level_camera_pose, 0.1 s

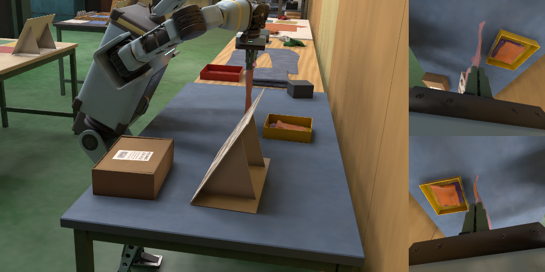R 188 373 1838, 2 99 13, -98 0 18, 2. L 226 374 2042, -9 91 -41, 98 1 -18, 2. Base. Camera 662, 1 34 94, 100 -3 0
R547593709502599513402500518002 L556593761491591459598501482002 B500500500

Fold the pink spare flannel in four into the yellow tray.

R547593710502599513402500518000 L556593761491591459598501482005
